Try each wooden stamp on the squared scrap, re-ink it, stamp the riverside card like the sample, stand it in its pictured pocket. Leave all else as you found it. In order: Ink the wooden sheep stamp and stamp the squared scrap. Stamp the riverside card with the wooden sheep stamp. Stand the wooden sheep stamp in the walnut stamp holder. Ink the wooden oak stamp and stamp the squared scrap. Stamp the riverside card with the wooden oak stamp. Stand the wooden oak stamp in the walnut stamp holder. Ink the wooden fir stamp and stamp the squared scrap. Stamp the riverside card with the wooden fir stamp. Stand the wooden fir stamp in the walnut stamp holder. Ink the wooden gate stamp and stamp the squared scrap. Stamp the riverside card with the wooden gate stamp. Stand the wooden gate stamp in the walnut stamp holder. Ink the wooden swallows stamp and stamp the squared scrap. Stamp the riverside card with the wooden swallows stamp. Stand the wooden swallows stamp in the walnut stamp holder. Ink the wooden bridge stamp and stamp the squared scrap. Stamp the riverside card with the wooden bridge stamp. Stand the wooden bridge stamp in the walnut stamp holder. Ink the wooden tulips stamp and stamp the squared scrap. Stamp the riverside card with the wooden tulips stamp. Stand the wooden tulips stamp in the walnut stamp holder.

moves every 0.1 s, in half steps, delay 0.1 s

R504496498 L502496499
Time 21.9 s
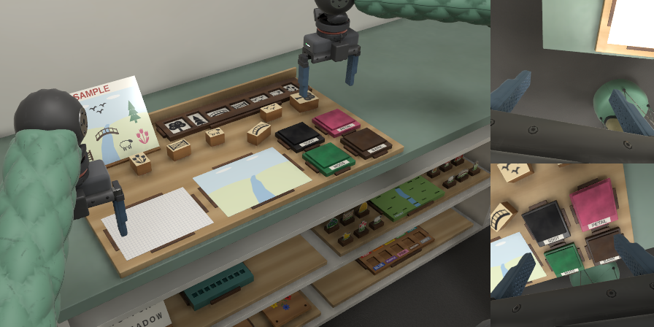C537 R545646512500600500591500542110e671605510 L437647395500600500591500542110e454631276

B502503500
B507511500
R500498500 B514522500
B521532500
B527539500
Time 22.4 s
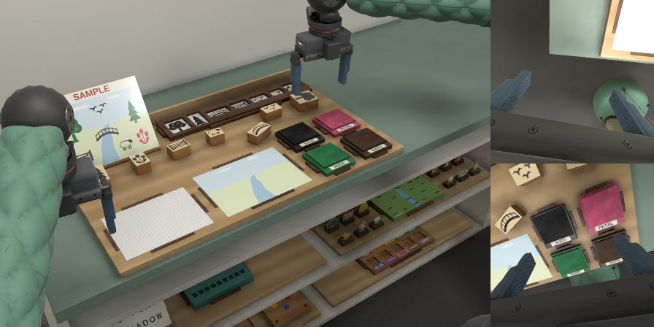C537 R536646514500600500591500542110e660605511 L427647396500600500591500542110e444631277

L502498499 B530544500
B532547499
B530545499
B528542500
B523536501
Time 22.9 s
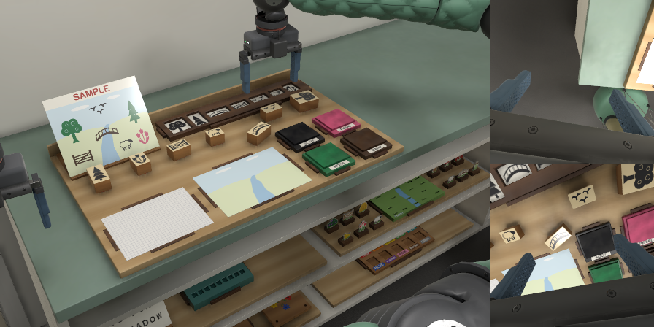C537 R509646518500600500591500542110e635605516 L400647401500600500591500542110e417631282

B517526500
B510515500
hold
hold
hold
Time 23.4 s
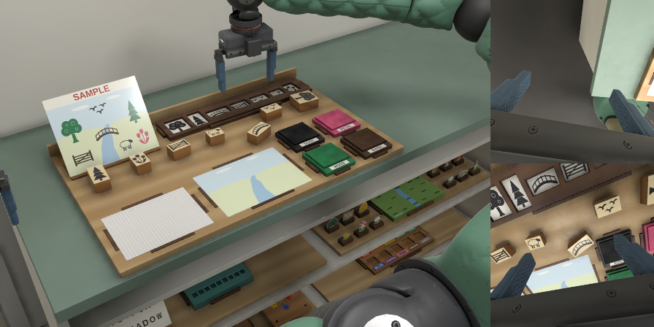C537 R501646520500600500591500542110e627605517 L393646402500600500591500542110e409631283

hold
hold
R487498490500500500460 L500498500
R476496480500498500460
R457498467500494500460
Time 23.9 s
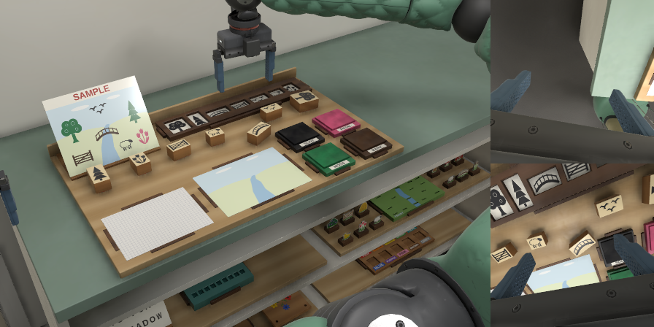C537 R498646518500600500591500542102e624605517 L392647402500600500591500542110e409631283

R439506457500492500460
R437522456501494502472e424512486
R443538460501494502500e431518487
R457552469
R472562477500496500500
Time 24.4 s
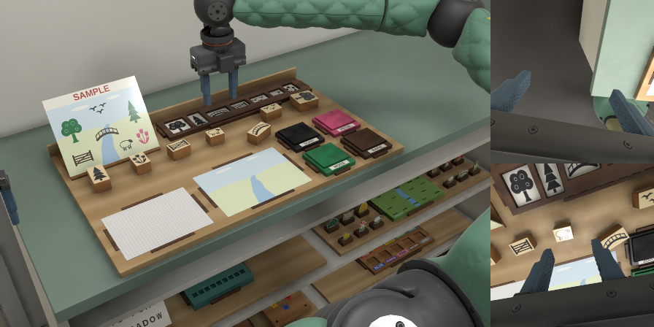C537 R483653508500600500588500547052e609608514 L392647402500600500591500542110e409631283

R487556490
R496540495
R501520497
hold
hold
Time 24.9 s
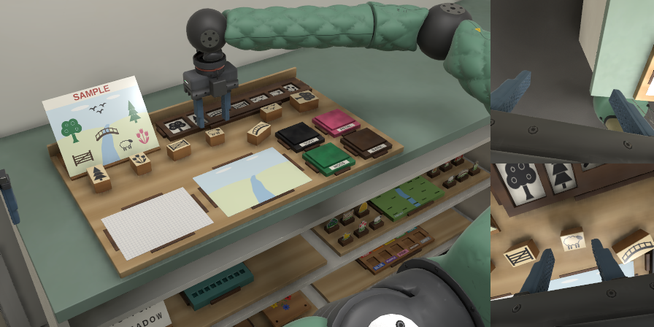C537 R481663507500600500588500548052e607613514 L392647402500600500591500542110e409631283

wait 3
R504494498
hold
R504494498
hold
hold
R504508500
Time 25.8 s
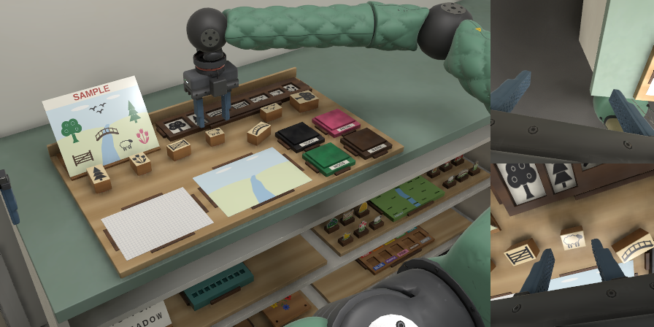C537 R481663506500600500588500548052e607613514 L392647402500600500591500542110e409631283

R507522501501502502500
R504538500e494520501
R504546498
R502540499
R502528499
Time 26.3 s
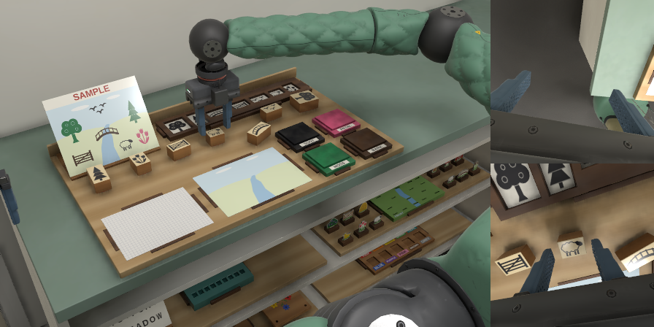C537 R481671507500600500588500547052e608617515 L392647402500600500591500542110e409631283

R502512499
hold
hold
hold
R502496499500500500460
R502496499500500500460
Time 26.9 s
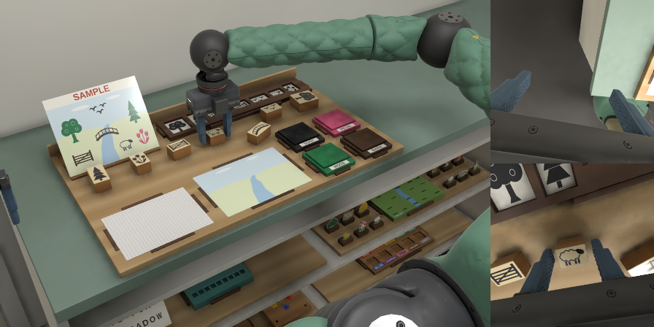C537 R481674507500600500588500547052e608618515 L392647402500600500591500542110e409631283

R504496498500500500460
R504498498500500500490
R504488500500500500490 L504496498
R506470499500498500490
R518452501
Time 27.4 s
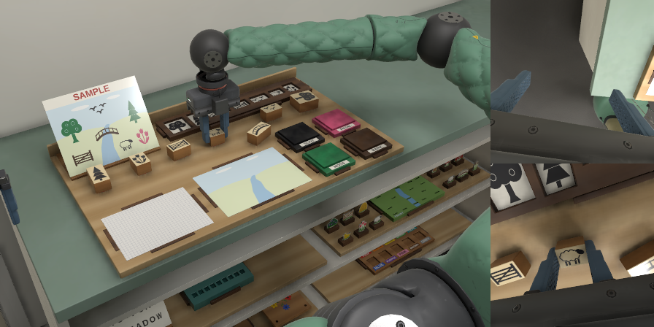C537 R482673507500600500588500547036e608617515 L392647402500600500591500542110e409631283

R538440501
R565444504e550474508
R590458506
R604474508
R609488508499498498500
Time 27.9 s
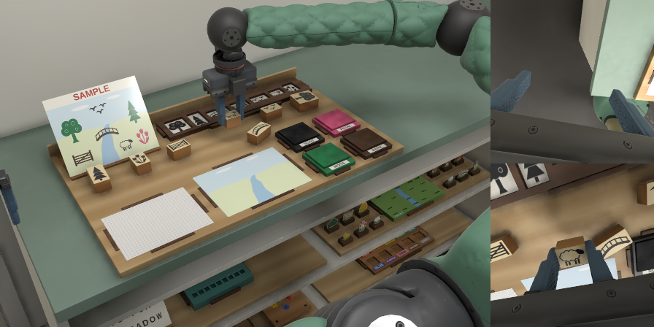C537 R496661508500600501588500548036e625612518 L392647402500600500591500542110e409631283

R611498507e594506510
R612504505500498500500e597508507
R605510505e594514504
R592520505498498501500e580522502
R568530505
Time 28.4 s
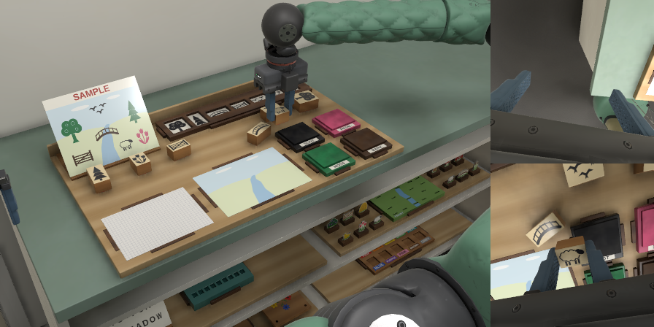C537 R523662510499600501587500549036e652614520 L392647402500600500591500542110e409631283

R538534503499500498500
R515534500
R506530499
R504522498
hold
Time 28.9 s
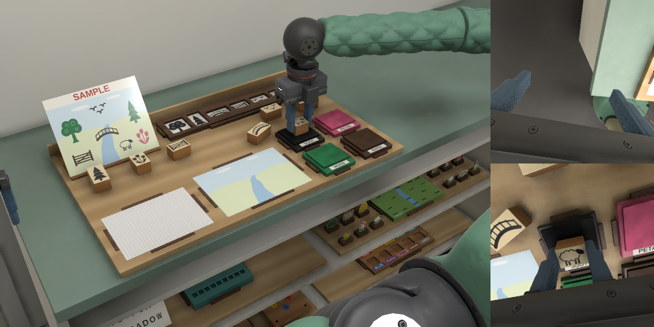C537 R530670510500600500587500550036e657618520 L392647402500600500591500542110e409631283

hold
hold
hold
R502494499
R498478496
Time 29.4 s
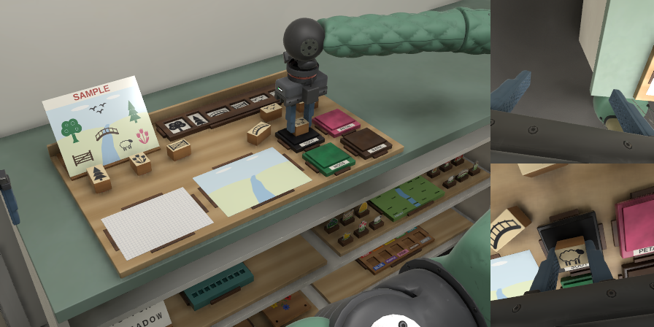C537 R530670510500600500587500550036e656618520 L392647402500600500591500542110e409631283

R481464482
R460462465e444482501
R434476446500498500500e419482501
R419490436e403488499
R409496429501498502500
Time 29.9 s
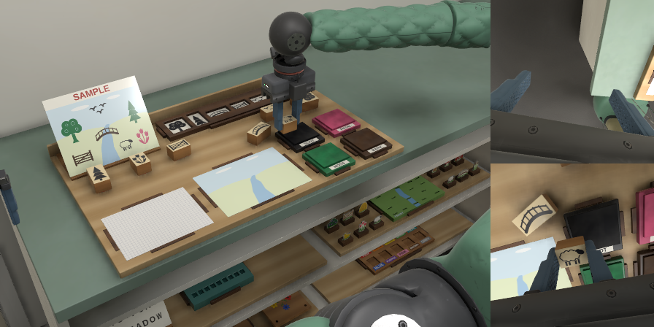C537 R518664501500600500586500550036e643613520 L392647402500600500591500542110e409631283

R408498427501498502500
R411496428
R411496428500498500500e385500483
R411496428e387496478
R408496427501498502500e385498473
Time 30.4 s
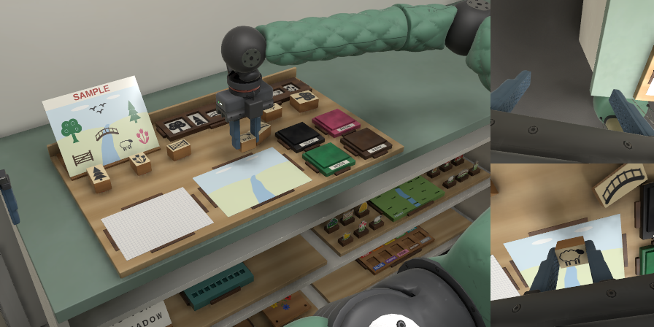C537 R494664482501600500586499552036e616611516 L392647402500600500591500542110e409630283

R409498429501496502500e389500468
R412498430
R414498429
R415500433
R435514448
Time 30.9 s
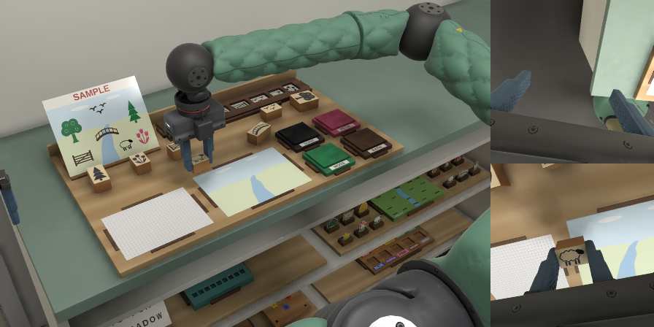C537 R470664465500600501585499553036e589611507 L392647402500600500591500542110e409631283

R455532463499498503500e440520474
R478538481e466526487
R492536493e480526494
R502532499500500500500
R504528498
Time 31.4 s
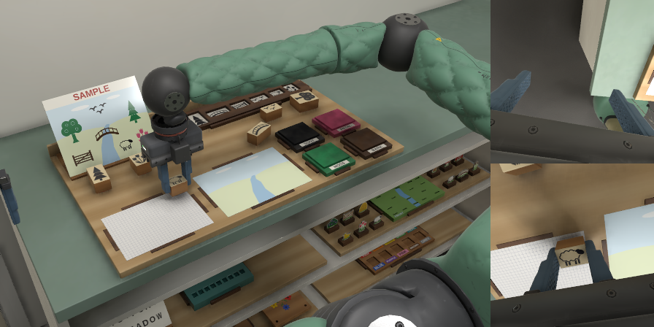C537 R464674460500600500584500554036e582615505 L392647402500600500591500542110e409630283

hold
hold
R502492499
R504470500
R515438509
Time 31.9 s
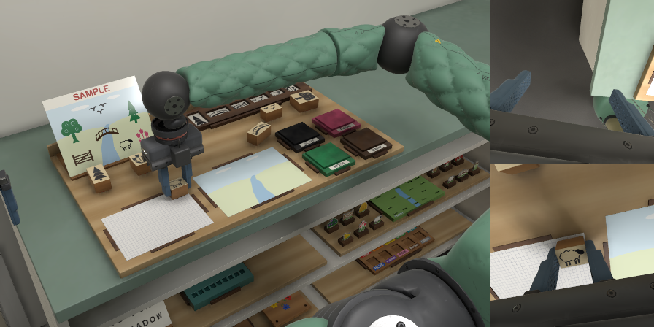C537 R464672460500600500584500554036e582615505 L392647402500600500591500542110e409631283

R532416518
R555428535e542472516
R571452551e564482526
R587476566e580496532
R593490570e587506533
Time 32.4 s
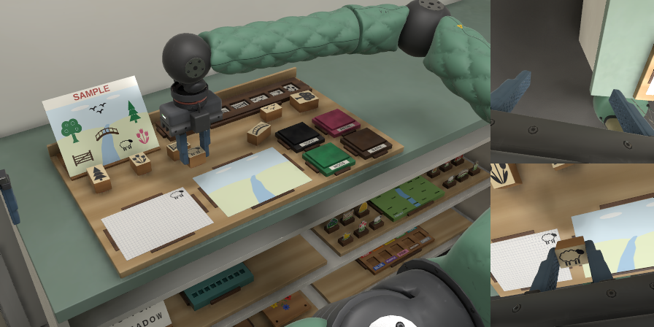C537 R478658470499600500584500554036e598608511 L392647402500600500591500542110e409631283

R595496569e593508531
R596496569
R597498570
R597498570
R598498572e597510516
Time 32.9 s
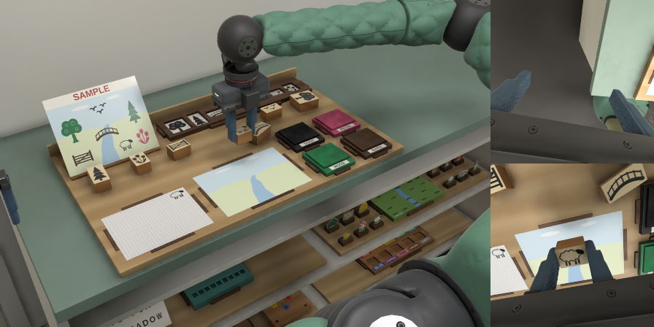C537 R502658488499600500584500554036e625610518 L392647402500600500591500542110e409631283

R597498570
R595498569
R591504567
R582518562e578522502
R565534548e557524501
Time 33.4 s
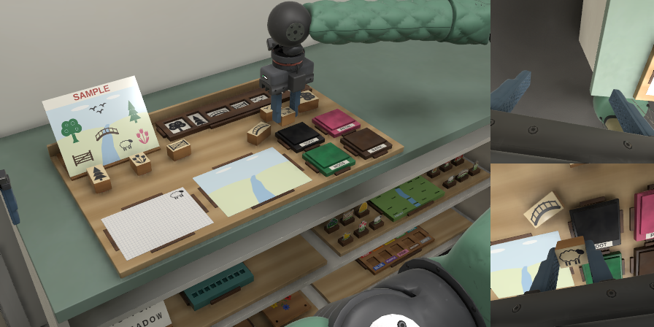C537 R525660506499600500584500554036e651613520 L392647402500600500591500542110e409631283

R542546530e531528501
R519548513e510526502
R505540502e493526503
R502530499e493524503
R504516498e490516502
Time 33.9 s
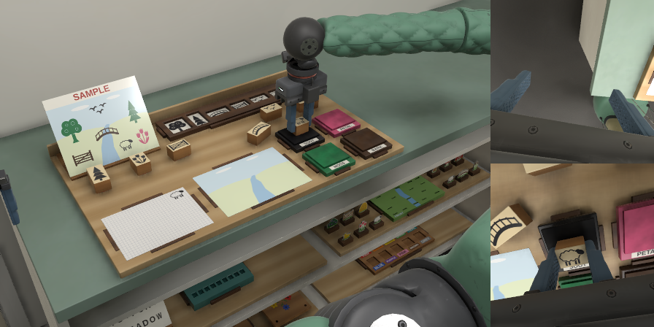C537 R530670510500600500584500554036e657618520 L392647402500600500591500542110e409631283

Re492510501
hold
hold
R504496498
R501478493
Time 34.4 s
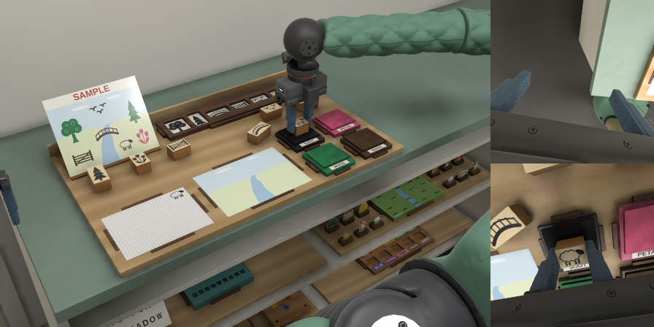C537 R530670510500600500584500554036e657618520 L392647402500600500591500542110e409631283

R493460470
R484452444
R475464415
R470478398e436484500
R465490387e432484500
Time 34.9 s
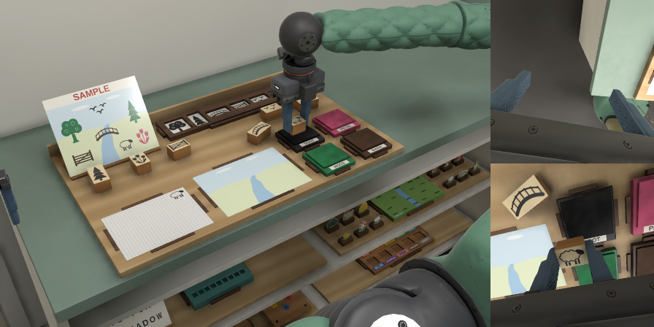C537 R525662495500600500584500554036e649614520 L392647402500600500591500542110e409631283

R465498387
R465512388
R470524398
R477536425
R489544455
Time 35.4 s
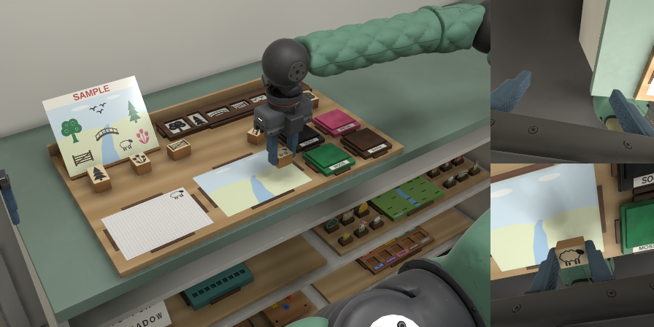C537 R517667469500600501584500554036e632613519 L392647402500600500591500542110e409631283

R497540479
R501530493
R502524499
R502520499e491508500
R502512499e491508500
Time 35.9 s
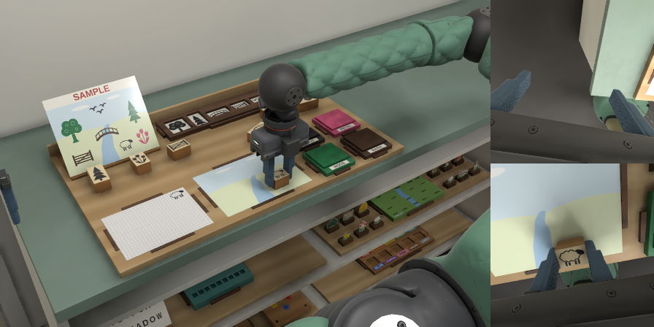C537 R516674466500600500584500554036e630617519 L392647402500600500591500542110e409631283

R502514499e491510500
Re491512500
hold
R502510499
R502494499
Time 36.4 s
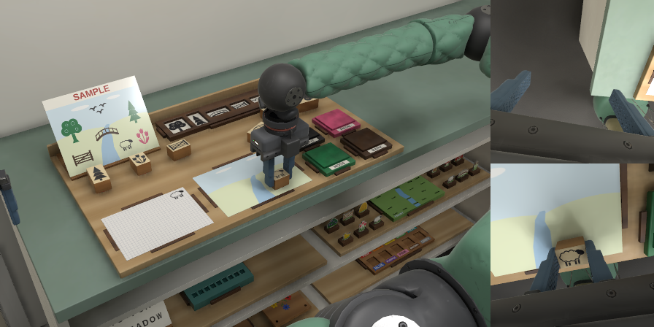C537 R516674466500600500584500554036e630617519 L392647402500600500591500542110e409631283

R502476504
R502454525
R505444550
R509456579
R508470602
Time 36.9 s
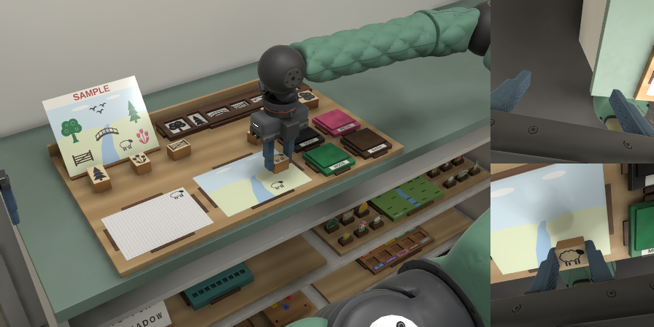C537 R516665476500600500584500554036e635613519 L392647402500600500591500542110e409631283

R509486612e529504502
R508492615e525506502
R507496613e521506502
R506496611
R508496615
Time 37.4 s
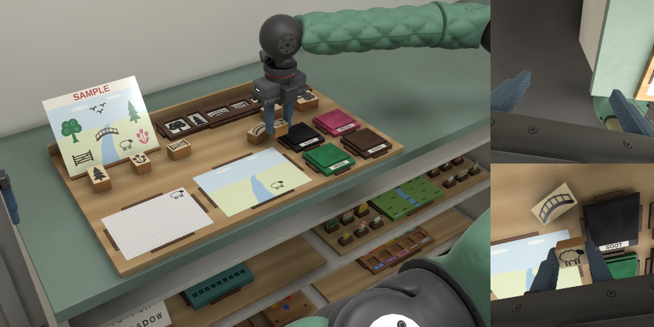C537 R517664505500600500584500554036e643614520 L392647402500600500591500542110e409631283

R508498617
R509498612e498508501
R507498613e489504500
R507496613
R507498613
